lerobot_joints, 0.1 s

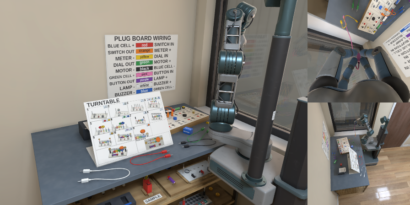R joints -24 71 -27 77 40 103 -70, 358 -100 450, 45 -26 -86, 86 -15 49, 17, tips 0 -18 158, 18 0 157, 0 18 157, -18 0 157. Torso joints 562. Base. Camera -468 866 610, 81 -49 -33, -51 -86 2
{"j1.pos": -24.3, "j2.pos": 70.9, "j3.pos": -27.2, "j4.pos": 77.0, "j5.pos": 39.8, "j6.pos": 103.4, "j7.pos": -70.5, "grip.pos": 10, "thumb_x.pos": 0.0, "thumb_y.pos": -18.0, "thumb_z.pos": 157.6, "index_x.pos": 17.9, "index_y.pos": 0.0, "index_z.pos": 157.3, "middle_x.pos": 0.0, "middle_y.pos": 17.6, "middle_z.pos": 157.4, "ring_x.pos": -17.8, "ring_y.pos": 0.0, "ring_z.pos": 157.0, "t1.pos": 561.7, "forward.pos": 0.0, "left.pos": 0.0, "turn_left.pos": 0.0}

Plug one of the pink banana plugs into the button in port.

{"j1.pos": -26.1, "j2.pos": 71.5, "j3.pos": -26.3, "j4.pos": 76.6, "j5.pos": 40.3, "j6.pos": 102.3, "j7.pos": -66.0, "grip.pos": 1, "thumb_x.pos": 0.0, "thumb_y.pos": -17.9, "thumb_z.pos": 157.6, "index_x.pos": 17.7, "index_y.pos": 0.0, "index_z.pos": 157.3, "middle_x.pos": 0.0, "middle_y.pos": 1.4, "middle_z.pos": 149.0, "ring_x.pos": -2.3, "ring_y.pos": 0.0, "ring_z.pos": 149.0, "t1.pos": 561.7, "forward.pos": -0.1, "left.pos": 0.0, "turn_left.pos": 0.0}
